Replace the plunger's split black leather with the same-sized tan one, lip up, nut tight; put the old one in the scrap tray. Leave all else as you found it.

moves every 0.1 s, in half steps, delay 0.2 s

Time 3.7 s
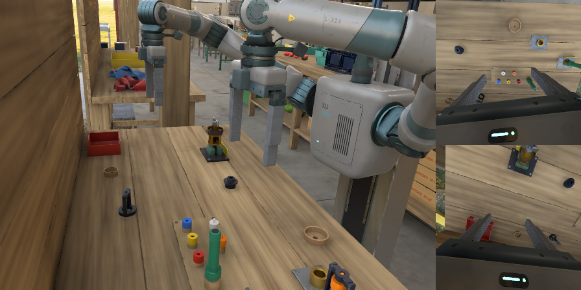C521 R452572528500600500539500408088e497519600 L519567416500600500543500410128e601514397

R646518534500568500460e540470573
R650522535500570498460e542470567
R646528534499570498500e540474559
R627550530499562498500e528486548
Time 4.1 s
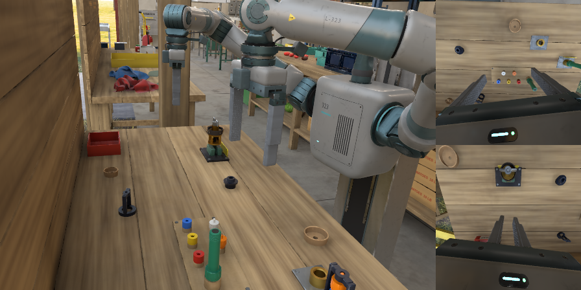C521 R471574533499600500508500400011e502514612 L519567417500600500543500410128e601514397

R599570523499550498500e513500532
R564576515500532498500e498512516
R535566508e490516506
R516542504
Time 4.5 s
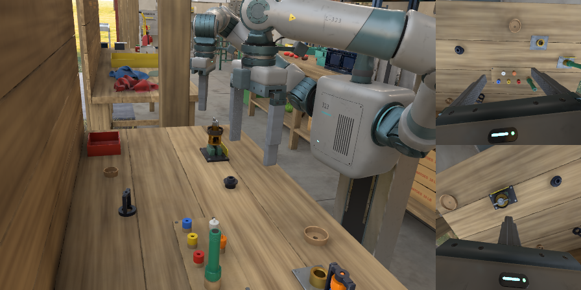C521 R492581537499600500474500403000e508511621 L520567417500600500543500410128e601514397

hold
hold
hold
hold
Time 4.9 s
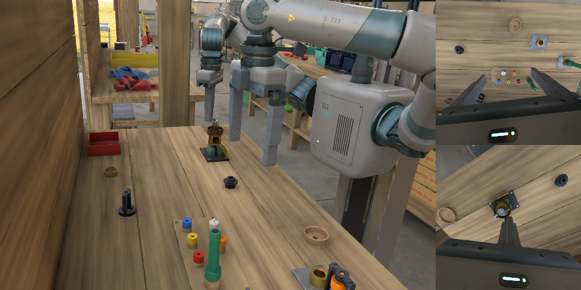C521 R496590538499600500467500406000e507513622 L519567416500600500543500410128e601514397

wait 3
R504498501
hold
hold
R514498491
R528498484
R545498484
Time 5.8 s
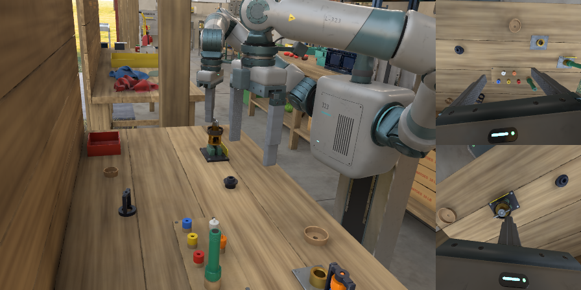C521 R496590538500600500467500406000e507513622 L519567416500600500543500410128e601514397

R553496492
R558496514e514488511
R555496536e518496535
R536498558e518510556
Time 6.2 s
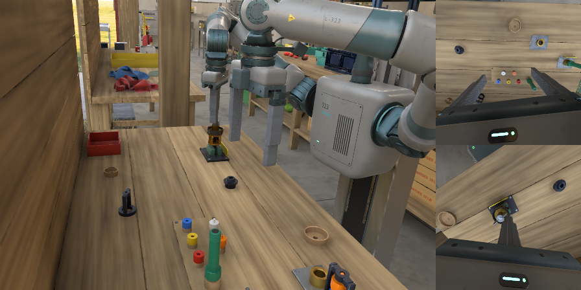C521 R501590536499600501467500406000e507511620 L519567416500600500543500410128e601514397

R511498568e514524565
R477498562500500498500e507530557
R451498544e499530539
R437500514e488520506
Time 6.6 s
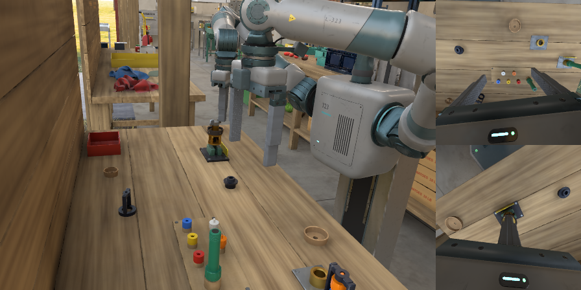C521 R507590542499600500467500406000e510511627 L520567416500600500543500410128e601514397

R436500485e479508475
R455500457e475494447
R480498438e479484433
R511496435e486476435
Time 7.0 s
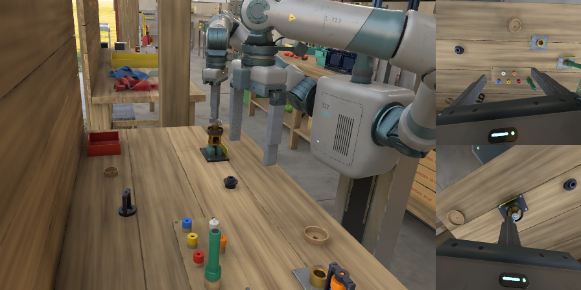C521 R499590547501600500467500406000e510515631 L519567417500600500543500410128e601514397

R540496444e494474445
R560496471e504478474
R570496500e512486503
R560498535e517498533
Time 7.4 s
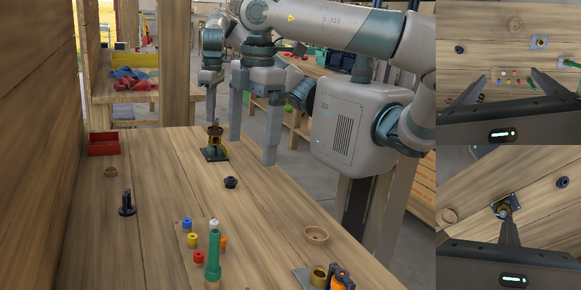C521 R498590538500600501467501406000e507512621 L519567417500600500543500410128e601514397

R540498557e518510556
R507498567e514524565
R479498565e507532559
R451498542e496530536
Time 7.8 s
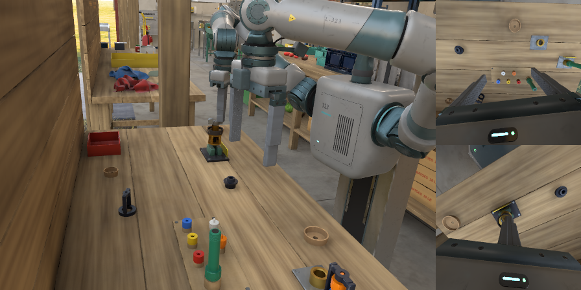C521 R507590540499600500467500405000e510511624 L519567416500600500543500410128e601514397

R437500516e486520505
R439500482e480506473
R451500456e476494445
R482498438e481482434
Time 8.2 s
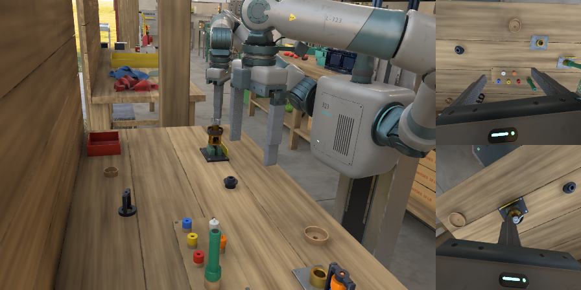C521 R502589547501600500467500405000e510515632 L520567417500600500543500410128e601514397

R509496434
R541496448
R562496471
R569496502
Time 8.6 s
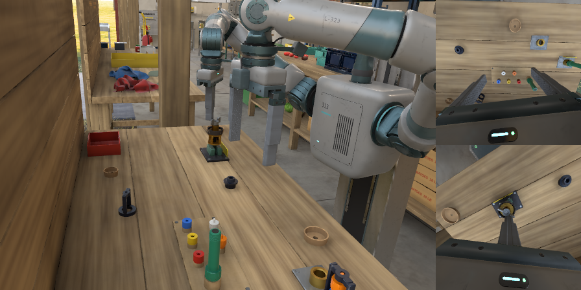C521 R497590540501600501467501406000e507513623 L519567417500600500543500410128e601514397

R562498533e519496533
R536498556e518510556
R509498568e516522565
R475498562e505530557
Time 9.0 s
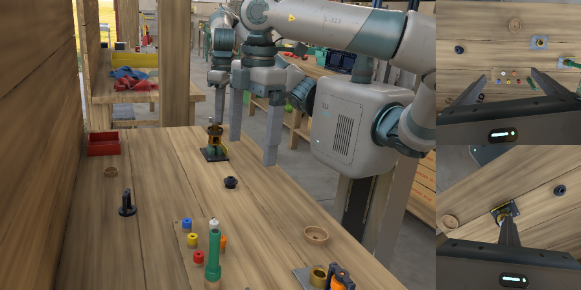C521 R505589538499600500467500405000e509510622 L519567416500600500543500410128e601514397

R451498544e498530536
R438500512e487520503
R436500483e480508473
R455500455e477492447
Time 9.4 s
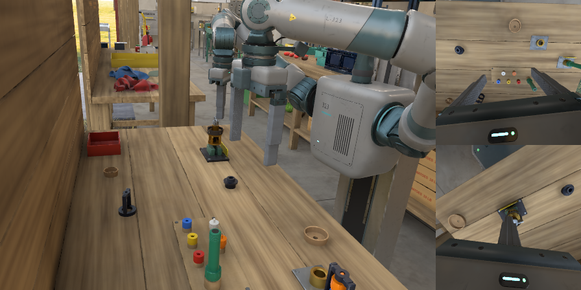C521 R504589547500600500467500405000e511514631 L520567416500600500543500410128e601514397

R482498438
R513498435
R541496446
R562496473
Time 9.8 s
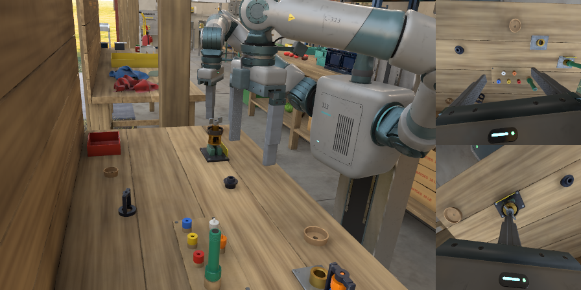C521 R496589543501600501467501406000e508514626 L519567417500600500543500410128e601514397

R570496500e513484505
R560498535e518496535
R538498558e519510558
R507498567e514524565
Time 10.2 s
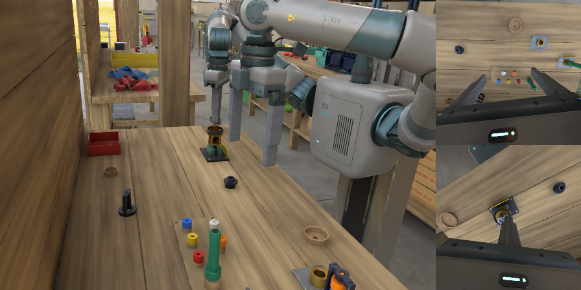C521 R503589536500600501467501405000e508511620 L519567416500600500543500410128e601514397

R477498564e507532559
R450498540e496528534
R436498512e487520503
R439498480e480506471
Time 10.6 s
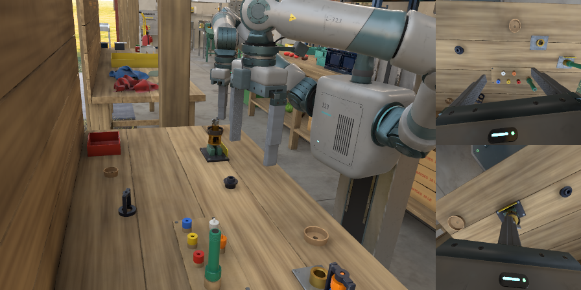C521 R506589545500600500467500405000e511513630 L520567416500600500543500410128e601514397

R453498456e475494447
R476498445e479486440
R494496445e484482445
R504488464e494484464
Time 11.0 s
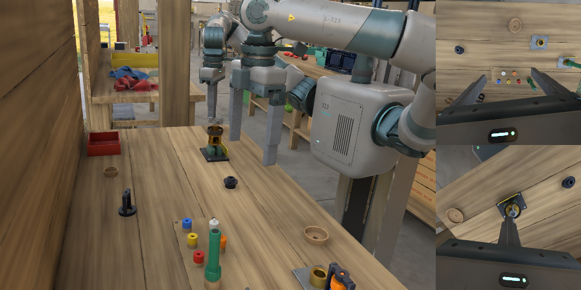C521 R497589545501600500467501406000e509515629 L519567417500600500543500410128e601514397

R509476486
R524476510
R541480526498500501540
R539490526500500500540
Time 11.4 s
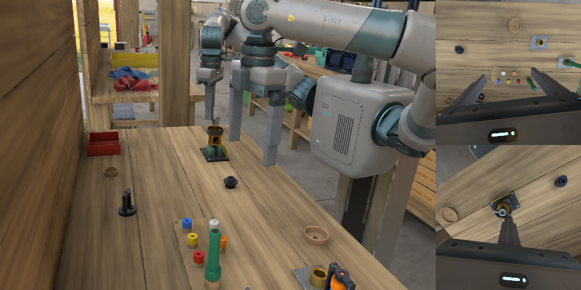C521 R496588538500600501467501406000e507512622 L519567416500600500543500410128e601514397

R526494519500500500540
R512498509500500500540
R505498503500500500540
R502498500500500500540
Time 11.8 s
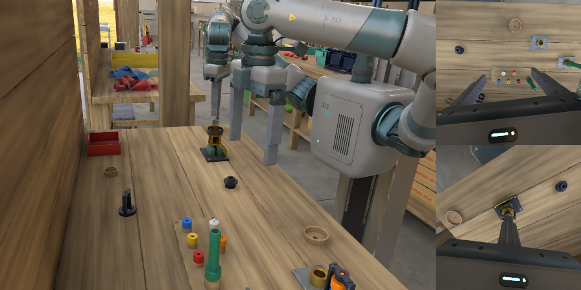C521 R501585542500600500467500406000e510512626 L519567417500600500543500410128e601514397

R502498500500500500528
hold
hold
hold
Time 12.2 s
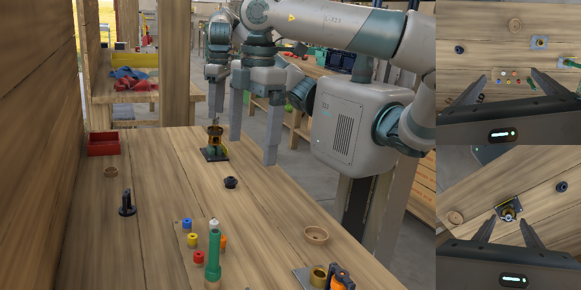C521 R502585542500600500467500406068e510512626 L519567416500600500543500410128e601514397

R502512500500504500500
R502526500500508500500e495504495
R502538500500510500500
R502538500500510500500
R502528500500508500500
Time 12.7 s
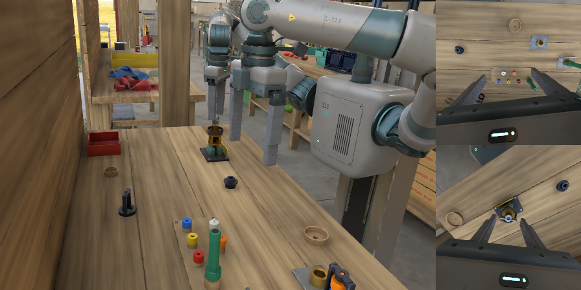C521 R502588542500600500465500406068e509512626 L519567417500600500543500410128e601514397

hold
R502506500
hold
hold
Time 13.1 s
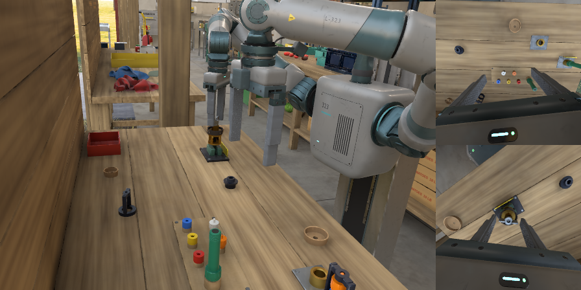C521 R502592542500600500461500408068e508513626 L519567417500600500543500410128e601514397

R502498500500500500460
R502498500500500500460
R502498500500500500460
R502498500500500500490
R502498500500500500490
